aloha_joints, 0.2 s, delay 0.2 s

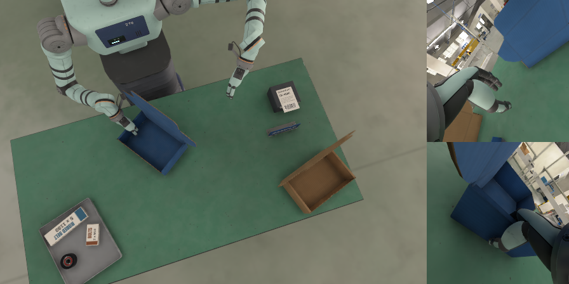R joints 8 24 -25 131 44 -100 47, 373 -132 26, 0 0 -100, 92 39 0, 6, tips 12 28 104, 18 44 104, 4 47 104. L joints 16 87 -1 115 121 -61 -2, 446 323 242, 13 -12 -98, -69 70 -17, 36, tips 12 -14 105, 18 -64 105, 4 -63 105. Torso joints 255. Base. Camera 856 76 1259, -23 9 -97, 37 93 0
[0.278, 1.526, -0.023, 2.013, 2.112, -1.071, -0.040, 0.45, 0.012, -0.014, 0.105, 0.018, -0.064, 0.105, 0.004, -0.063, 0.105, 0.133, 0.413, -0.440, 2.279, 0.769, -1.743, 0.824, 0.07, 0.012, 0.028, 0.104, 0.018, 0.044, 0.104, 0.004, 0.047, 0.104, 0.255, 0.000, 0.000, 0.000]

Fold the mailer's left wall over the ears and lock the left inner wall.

[0.277, 1.526, -0.022, 2.013, 2.112, -1.071, -0.040, 0.45, 0.013, -0.015, 0.105, 0.018, -0.064, 0.105, 0.004, -0.064, 0.105, 0.162, 0.488, -0.429, 2.282, 0.904, -1.698, 0.705, 0.15, 0.012, 0.024, 0.103, 0.020, 0.047, 0.103, 0.004, 0.050, 0.104, 0.255, 0.000, 0.000, 0.000]
